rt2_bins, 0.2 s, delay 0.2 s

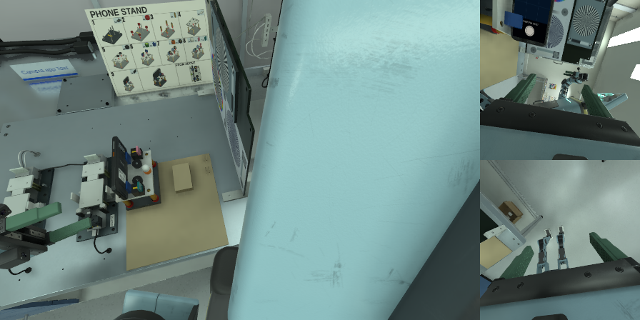R 393 -179 313, 0 0 -100, 0 -100 0, 110. L 221 475 216, 54 -84 -1, 0 -1 100, 89. Base. Camera 144 154 655, 50 3 -87, 12 -99 4

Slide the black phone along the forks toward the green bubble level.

1 128 128 128 128 128 128 0 128 128 128 128 128 128 48 128 128 128
